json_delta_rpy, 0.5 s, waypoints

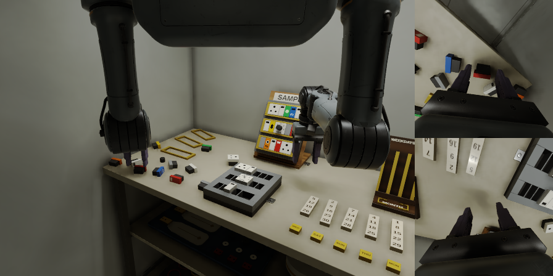R 301 -248 110, 0 0 -100, 0 100 0, 55. L 345 352 51, 4 0 -100, 2 100 0, 55. Base. Camera -560 -12 500, 93 10 -35, 10 -99 -1

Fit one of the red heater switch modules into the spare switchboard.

{"right": {"position": {"x": 0.2, "y": -0.2, "z": 0.1}, "rotation": {"roll": 0.0, "pitch": 0.1, "yaw": 0.1}}, "left": {"position": {"x": 0.4, "y": -1.3, "z": -32.7}, "rotation": {"roll": 0.1, "pitch": -0.1, "yaw": 0.1}}, "base": {"forward": -0.1, "left": -0.1, "turn_left": 0.0}}
